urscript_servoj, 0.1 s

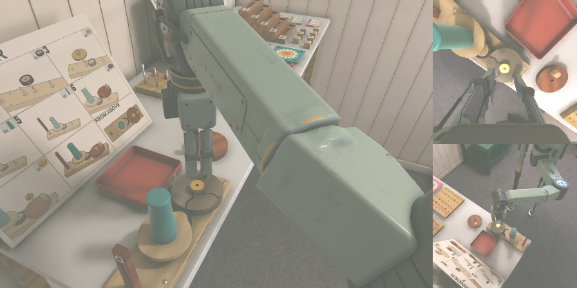R joints -28 104 81 87 77 100 101, 750 -164 122, 0 0 -100, 30 -96 0, 36. Torso joints 570. Camera 693 228 485, 4 -76 -64, -100 -6 1
servoj([-0.4819, 1.8113, 1.4103, 1.5160, 1.3374, 1.7383, 1.7687])
rq_move(179)
set_torso([0.570])

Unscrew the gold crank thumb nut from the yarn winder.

servoj([-0.4879, 1.7873, 1.4311, 1.5380, 1.3576, 1.7131, 1.7615])
